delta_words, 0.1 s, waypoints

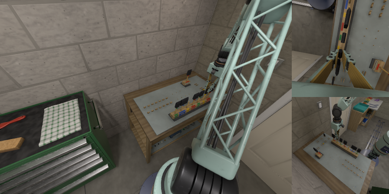R 571 650 774, 1 100 -2, -52 2 85, 16. Base. Camera 860, 0 70 72, 100 0 0

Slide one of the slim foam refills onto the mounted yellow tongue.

R down 1 near 1 cw 1 open 14 B500500500
